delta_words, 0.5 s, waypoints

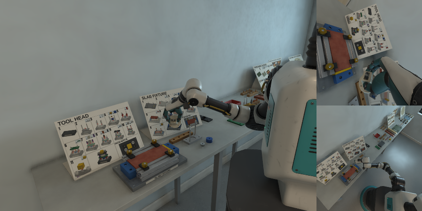R 64 442 972, 8 95 30, -96 0 28, 28, tips 14 26 124, 24 69 125, 6 69 125, -10 43 56, -22 42 51. Base. Camera 664, -1 35 94, 100 4 0

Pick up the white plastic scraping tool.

R right 2 away 2 tipaway 0 close 15t503530490i498486495m499485495r500499500l500500500 B505511497
